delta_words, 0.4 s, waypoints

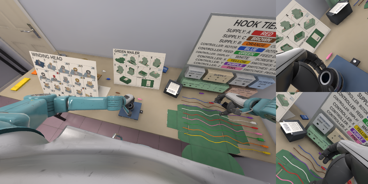R 435 446 216, 0 100 0, 24 0 97, 57, tips 15 11 124, 24 83 125, 6 83 125. L -59 589 302, -1 100 0, -43 0 -90, 43, tips 15 -19 124, 24 -77 125, 6 -76 125. Base. Head 14 55. Camera 668, 0 82 58, 100 0 0

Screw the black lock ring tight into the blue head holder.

R right 0 open 1t500500500i500501500m500501500 L up 1 cw 38 close 1t500500500i500500500m500499500 B500500500
